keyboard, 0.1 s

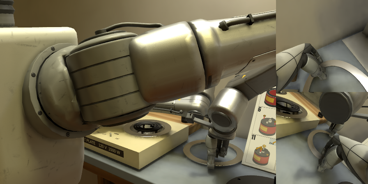R 209 406 755, -12 99 1, 33 3 94, 7, tips 17 34 122, 18 68 124, 7 47 80, -11 43 71. L 280 405 908, 9 99 -9, -49 -3 -87, 7, tips 17 -34 123, 18 -67 124, 7 -47 80, -11 -43 71. Base. Camera 412, 0 23 97, 100 2 0

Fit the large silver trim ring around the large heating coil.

R> x3 thumb 0 1 -1 index 1 -1 -1 middle 0 0 -1 L> x5
